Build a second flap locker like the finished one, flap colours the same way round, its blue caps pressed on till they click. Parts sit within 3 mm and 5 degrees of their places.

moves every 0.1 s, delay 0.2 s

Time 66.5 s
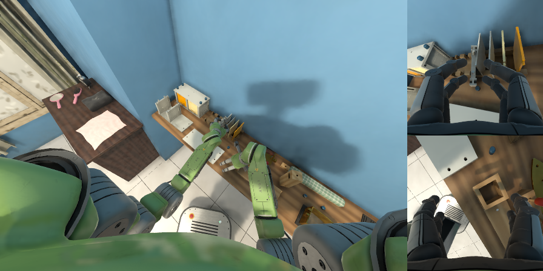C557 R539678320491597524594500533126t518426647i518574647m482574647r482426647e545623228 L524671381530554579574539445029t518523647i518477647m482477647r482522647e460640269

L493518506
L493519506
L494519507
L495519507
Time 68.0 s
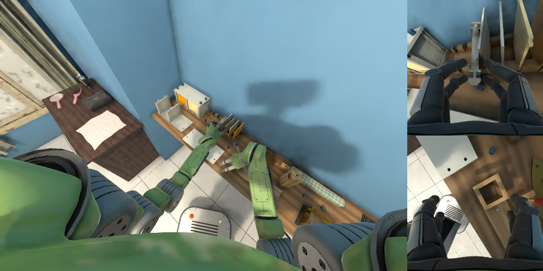C557 R539678320491597524594500533126t518426647i518574647m482574647r482426647e545623227 L519687387530554579574539445029t518523647i518477647m482477647r482522647e461640273

hold
hold
Lt500495500i500505500m500505500r500495500
hold
Lt500495500i500505500m500505500r500495500
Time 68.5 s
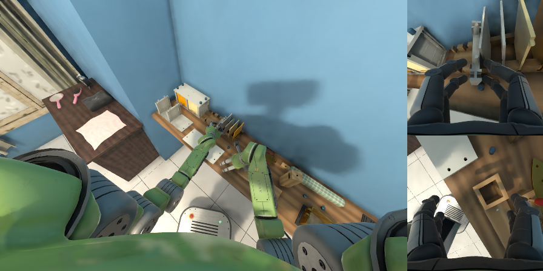C557 R539678320491597524594500533126t518426647i518574647m482574647r482426647e545623227 L519687387530554579574539445027t518522647i518478647m482478647r482522647e461640273

Lt500495500i500505500m500505500r500495500
Lt500495500i500505500m500505500r500495500
Lt500495500i500505500m500505500r500494500
Lt500495500i500505500m500501500r500499500
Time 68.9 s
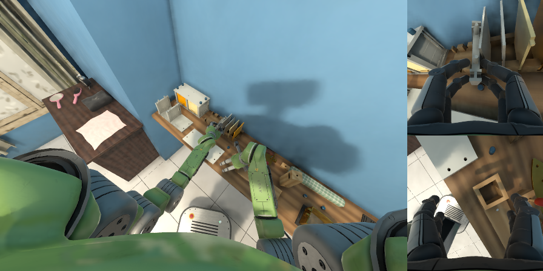C557 R539678320491597524594500533126t518426647i518574647m482574647r482426647e545623227 L519687387530554579574539445014t518515647i518485647m482484647r482516647e461640273

Lt500495500i500505500r500500499
Lt500495500i500505500
Lt500495500i500505500m500501499
Lt500500499i500505500
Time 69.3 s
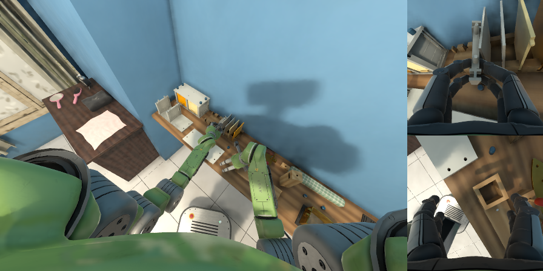C557 R539678320491597524594500533126t518426647i518574647m482574647r482426647e545623227 L519687387530554579574539445003t518509647i518490647m482484648r482516647e461640273

Lt500494497i500509496m500512496r500490497
Lt500487493i500519490m500521491r500480492
Lt500481490i500525485m500527487r500473487
Li500524486
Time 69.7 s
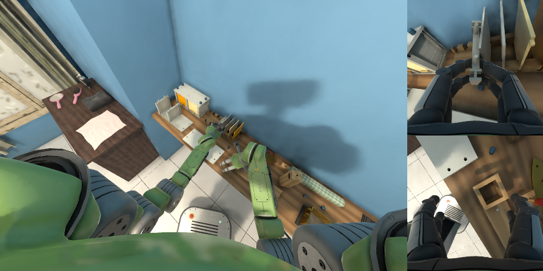C557 R539678320491597524594500533126t518426647i518574647m482574647r482426647e545623227 L519687387530554579574539445000t518509647i518492647m482486647r482515647e461640273

hold
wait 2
L499491499
L499480499
L500468500
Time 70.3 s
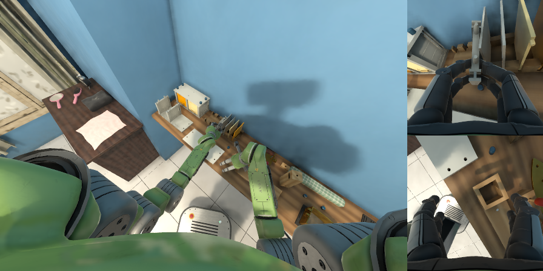C557 R539678320491597524594500533126t518426647i518574647m482574647r482426647e545623227 L519687387530554579574539445000t518507646i518493646m482486646r482514646e461640273

L499461500
L492460500499500499500
L482466502497500498500
L468482505495501497500e491500502
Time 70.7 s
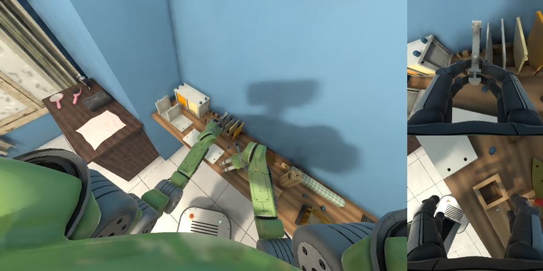C557 R539678320491597524594500533126t518426647i518574647m482574647r482426647e545623227 L518673387530554579574539445000t518507646i518493646m482486646r482514646e459639272

L456497506493501496500e488502502
L451506507492501495500e487501503
L452508507492502495500e488499506
L452509506492502495500e489498509
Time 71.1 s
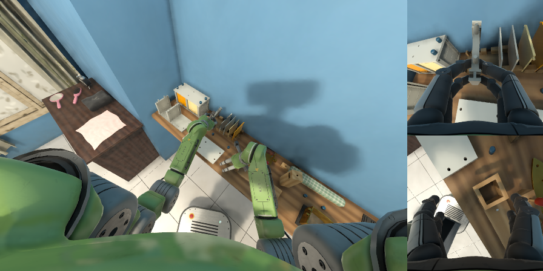C557 R539677320491597524594500533126t518426647i518574647m482574647r482426647e545623227 L503667390533560573575530441000t518507646i518493646m482486646r482514646e455639272

L453509506492501496500e489497512
L453509506492501496500e488496515
L453509506492501495500e487495518
L452508507492501495500e485493521
